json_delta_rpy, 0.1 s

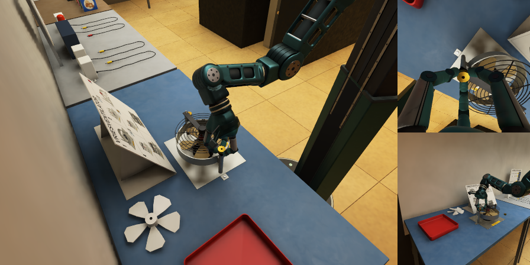R 470 238 134, 1 0 -100, 59 -81 1, 19, tips 0 -19 152, 15 9 152, -15 9 152. Base. Camera 546 717 717, -1 -69 -72, -100 5 -4

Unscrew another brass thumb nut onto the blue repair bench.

{"arm": {"position": {"x": 0.3, "y": 0.2, "z": -0.1}, "rotation": {"roll": -0.3, "pitch": 0.0, "yaw": -1.5}, "grip": 0.04, "thumb": {"thumb_x": 0.0, "thumb_y": -4.0, "thumb_z": 1.0}, "index": {"index_x": 4.1, "index_y": 2.1, "index_z": 1.0}, "middle": {"middle_x": -4.1, "middle_y": 2.0, "middle_z": 1.0}}}
